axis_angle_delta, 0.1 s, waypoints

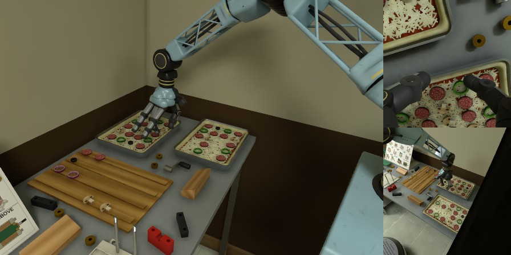R 851 -186 984, 1 2 -100, 12 99 2, 48, tips 0 -37 176, 30 124 157, 0 35 178, -30 124 157. Camera 175 573 1515, 51 -72 -46, -79 -61 8

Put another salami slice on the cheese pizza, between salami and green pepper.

position: 2.2 5.2 0.1; rotation: 0.32 0.30 0.90 0.5; gripper: 4.8; thumb: 0.0 0.0 0.0; index: 0.0 -0.1 0.1; middle: 0.0 -0.1 0.0; ring: 0.0 -0.1 0.1
